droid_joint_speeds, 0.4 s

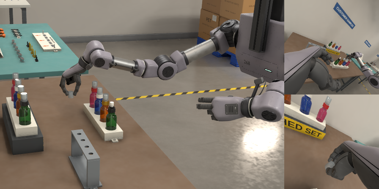R joints 57 15 48 -8 -73 27, 712 -483 84, 0 0 -100, 80 -60 0, 17, tips 15 30 124, 22 62 125, 5 63 125, -12 42 56, -28 40 51. L joints 25 42 115 100 -71 44, 501 202 251, -26 -90 -34, -96 28 0, 63, tips 15 -8 125, 24 -86 125, 5 -86 126, -11 -40 66, -27 -38 59. Torso joints 388. Base. Camera 1465 1259 787, -51 -79 -35, -85 53 5

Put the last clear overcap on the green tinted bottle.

[-0.03, -0.21, 0.55, 0.14, -0.42, -0.42, 0.97, 0.000, 0.000, 0.000, 0.000, 0.000, 0.000, 0.000, 0.000, 0.000, 0.000, 0.000, 0.000, 0.000, 0.000, 0.000, 0.00, 0.00, 0.00, 0.00, 0.00, 0.00, 0.35, 0.000, 0.000, 0.000, 0.000, 0.000, 0.000, 0.000, 0.000, 0.000, 0.000, 0.000, 0.000, 0.000, 0.000, 0.000, 0.000, 0.000, 0.000, 0.000]
